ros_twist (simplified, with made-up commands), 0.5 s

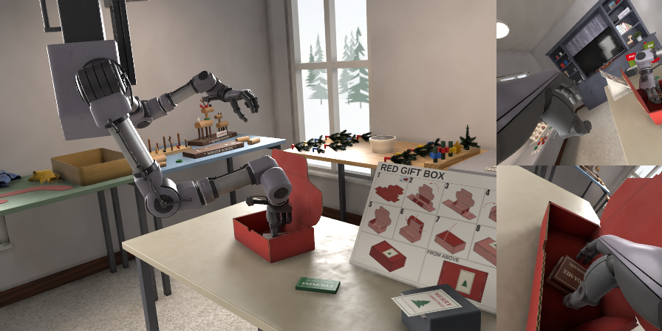R 480 -124 800, 0 0 -100, 26 97 0, 74, tips 15 2 124, 25 91 125, 5 91 126, -11 40 65, -27 38 59. L 526 315 1127, 33 -49 -81, -45 67 -59, 45, tips 15 -17 124, 23 -77 125, 5 -77 125, -11 -40 66, -27 -37 59. Base. Camera 132 -1487 1366, 20 95 -23, 97 -22 -9

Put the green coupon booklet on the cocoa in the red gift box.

right_twist: {linear: {x: 0.003, y: -0.029, z: 0.126}, angular: {x: 0.00, y: 0.00, z: -0.03}}
right_gripper: {position: 0.074}
right_thumb: {thumb_x: 0.000, thumb_y: 0.000, thumb_z: 0.000}
right_index: {index_x: 0.000, index_y: 0.000, index_z: 0.000}
right_middle: {middle_x: 0.000, middle_y: 0.000, middle_z: 0.000}
right_ring: {ring_x: 0.000, ring_y: 0.001, ring_z: 0.002}
right_little: {little_x: 0.000, little_y: 0.000, little_z: 0.000}
left_twist: {linear: {x: 0.000, y: 0.000, z: 0.000}, angular: {x: 0.00, y: 0.00, z: 0.00}}
left_gripper: {position: 0.045}
left_thumb: {thumb_x: 0.000, thumb_y: 0.000, thumb_z: 0.000}
left_index: {index_x: 0.000, index_y: 0.000, index_z: 0.000}
left_middle: {middle_x: 0.000, middle_y: 0.000, middle_z: 0.000}
left_ring: {ring_x: 0.000, ring_y: 0.000, ring_z: 0.000}
left_little: {little_x: 0.000, little_y: 0.000, little_z: 0.000}
cmd_vel: {linear: {x: 0.000, y: 0.000}, angular: {z: 0.000}}
